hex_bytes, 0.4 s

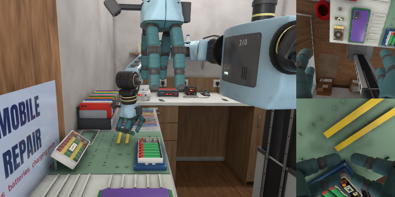R -62 309 797, 6 100 7, 51 -9 85, 13, tips 19 -14 109, 19 15 109, -19 15 109, -19 -15 109. L 20 36 371, 0 100 0, -12 0 99, 112, tips 19 66 131, 19 -66 131, -19 -66 131, -19 66 131. Base. Camera 351, 0 20 98, 100 -1 0

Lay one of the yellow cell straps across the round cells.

8FA8C68077CE8C9B8BE4D800800800800800800800800800800800800800800800800800800000800800800800800800800800800800800800800800800
